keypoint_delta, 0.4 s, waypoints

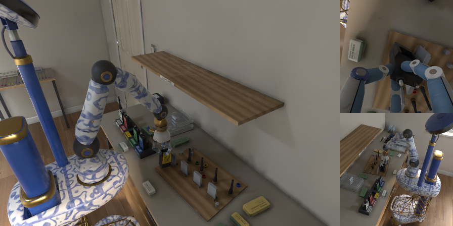R -54 762 867, 1 100 0, 90 -1 43, 18, tips 0 -13 144, 17 8 146, -17 9 146. Base. Camera 915, -1 51 86, 100 2 0

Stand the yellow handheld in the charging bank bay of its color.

R467454558513500509488500490t500519488i470485478m530485479 B501501500
